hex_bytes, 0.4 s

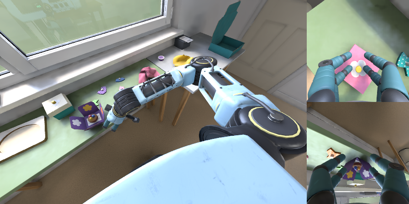R -194 455 211, -51 85 11, -22 0 -98, 55, tips 19 -36 131, 19 36 131, -19 36 131, -19 -36 131. L -824 479 -109, -45 89 1, 2 0 100, 27, tips 19 21 131, 19 -21 131, -19 -21 131, -19 21 131. Base. Camera 530, 0 82 57, 100 0 0

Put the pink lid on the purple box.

800800800800800800A8A8008467F480079A7F480079A7F48008667F4800800800800800800E108007D180080082A8008008358008007CB800800800800
